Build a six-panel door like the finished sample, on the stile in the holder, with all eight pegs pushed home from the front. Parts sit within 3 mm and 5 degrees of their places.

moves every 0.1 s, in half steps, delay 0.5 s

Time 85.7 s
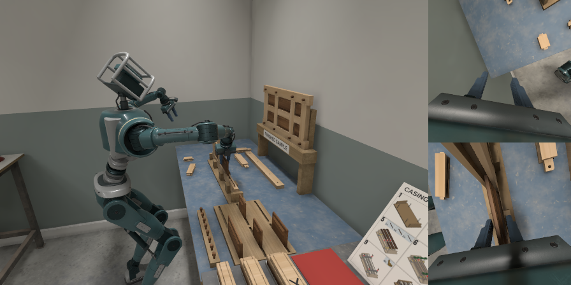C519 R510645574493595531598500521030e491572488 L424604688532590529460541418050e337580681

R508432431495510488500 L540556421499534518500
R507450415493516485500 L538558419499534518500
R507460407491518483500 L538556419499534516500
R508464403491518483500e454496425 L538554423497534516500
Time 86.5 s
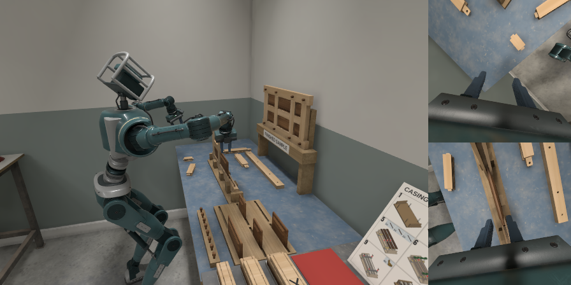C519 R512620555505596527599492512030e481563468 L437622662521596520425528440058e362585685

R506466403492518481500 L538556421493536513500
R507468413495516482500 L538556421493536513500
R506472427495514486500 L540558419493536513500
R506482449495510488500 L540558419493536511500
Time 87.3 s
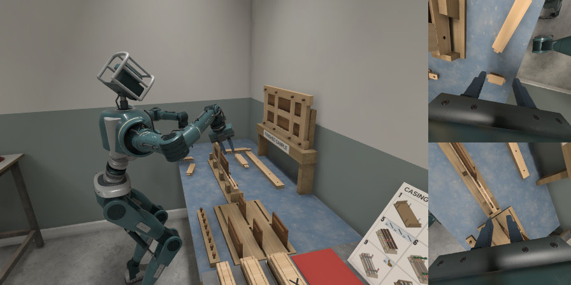C519 R515606516536592513593465489030e461574443 L452645629506600506401506485058e397596676

L500522498498502500500
L500508502
L500504502
hold
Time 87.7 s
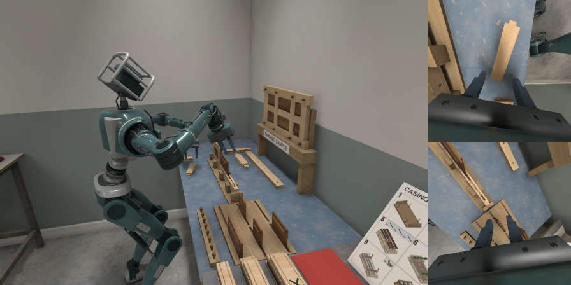C519 R516603510541591510591461485030e459576441 L459658616500600501400500507058e407602669

hold
hold
L498514500500500498500
L496530500500498496500
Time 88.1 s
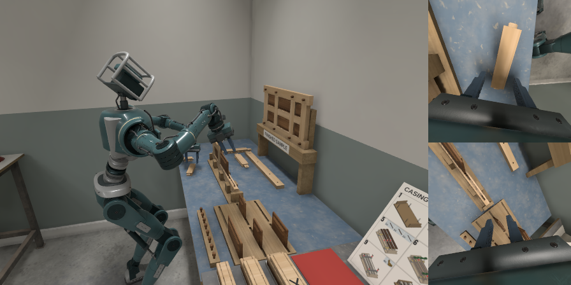C519 R516603510541591509591461485030e459576442 L459662615499600500400499509058e407604668

L494544500
L498548500500500498489
L500540500500500500500e500512496
L502526500
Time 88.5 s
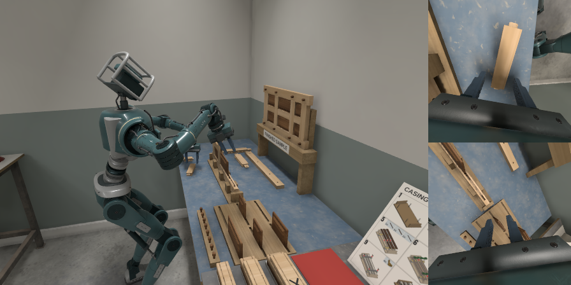C519 R516603510541591509591461485030e459576442 L459663615500600500400500509058e406604668

hold
hold
hold
L500502500500500500460
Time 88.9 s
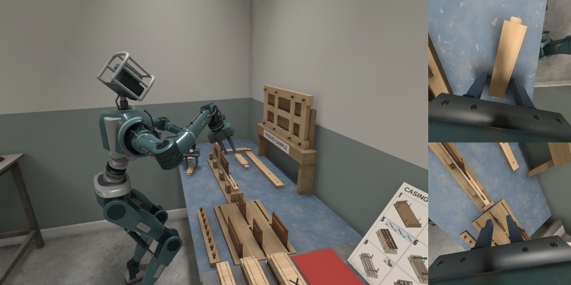C519 R516603510541591509591461485030e459576442 L458672615501600500400501508047e405608668

L500502500500500500460
L500502500500500500460
L500502500500500500464
hold
hold
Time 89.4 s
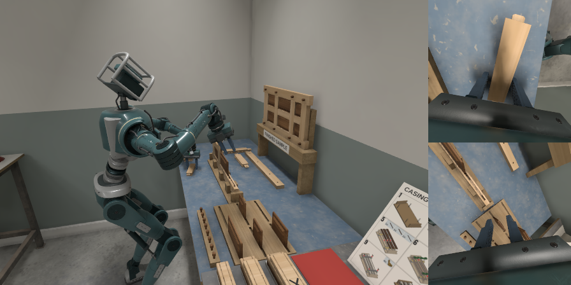C519 R516603510541591509591461485030e459577442 L459673615501600500400501508045e405608668

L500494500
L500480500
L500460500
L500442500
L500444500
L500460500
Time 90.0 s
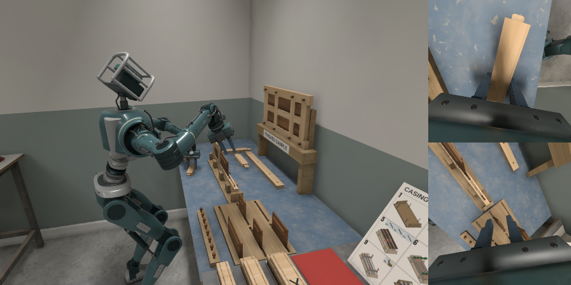C519 R516603510541591509591461485030e459577442 L459673615501600500400501508035e405608668

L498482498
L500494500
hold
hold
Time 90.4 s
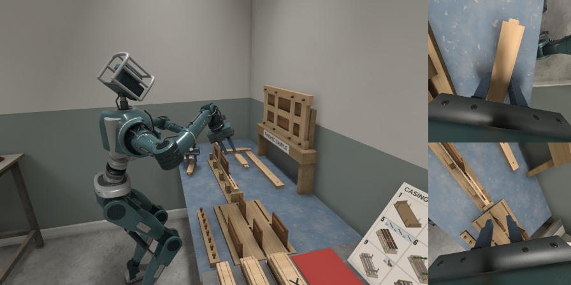C519 R516603510541591509591461485030e459577442 L459664615501600500400501508036e406604669

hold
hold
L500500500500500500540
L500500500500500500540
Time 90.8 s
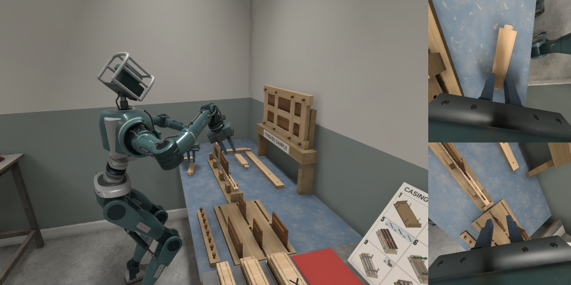C519 R516603510541591509591461485030e459577442 L459660615501600500400501508011e406603669

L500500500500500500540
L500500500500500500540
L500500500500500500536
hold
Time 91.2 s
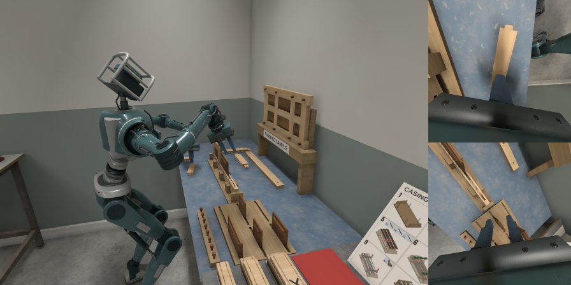C519 R516603510541591509591461485030e459577442 L459661615501600500400501508000e406603669

hold
hold
hold
hold
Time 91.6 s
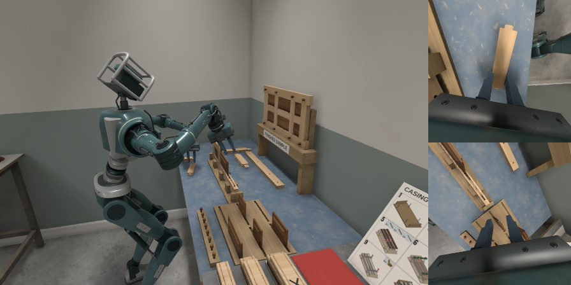C519 R516603510541591509591461485030e459577442 L459660615501600500400501508035e406603669

hold
hold
L502482504500496500500
L506472505500494500500
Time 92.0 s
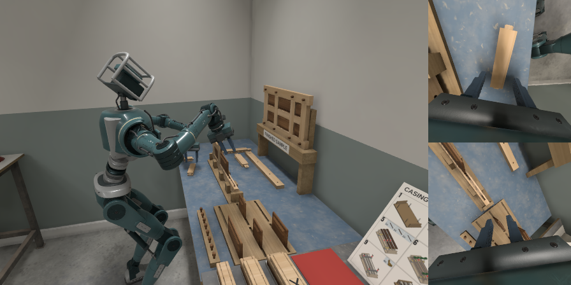C519 R516603510541591509591461485030e459577442 L459660615501600500400501508058e406603669

L506494505
L502526502500498502500
L500530500
L500518498
L500508500
hold
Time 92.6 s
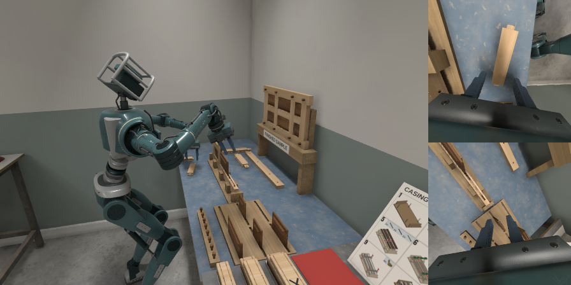C519 R516603510541591509591461485030e459577442 L460658616501600500400501506058e406602670

hold
hold
hold
L498514500
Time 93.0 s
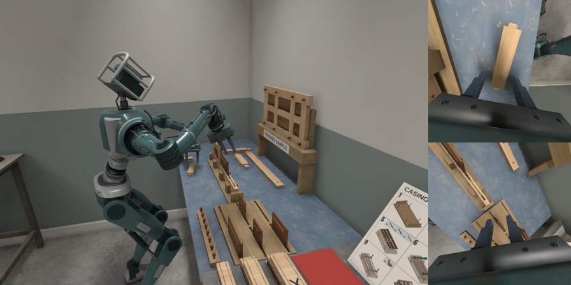C519 R516603510541591509591461485030e459577442 L459662616500600500400500505058e406604669

L496530500500498498500
L494544500
L498548500500500500489
L500540500
L502524500
L500510500
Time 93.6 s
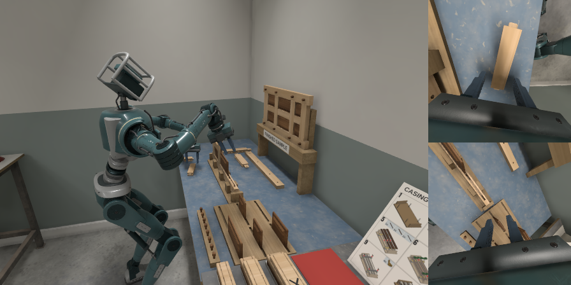C519 R516603510541591509591461485030e459577442 L459664616500600500400500505058e405605669

hold
L500502500500500500460
L500502500500500500460
L498502500500500500462
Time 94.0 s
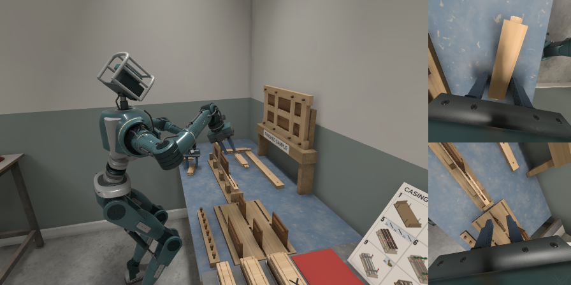C519 R516603510541591509591461485030e459577442 L459673616500600500400500505047e405609668

hold
L498500500
L498488500
L500470500
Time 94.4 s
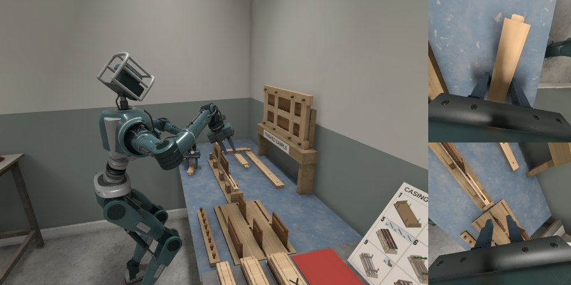C519 R516603510541591509591461485030e459577442 L459673616501600500400501505036e405609668

L502448500e507470507
L500440500
L500450500
L500470500
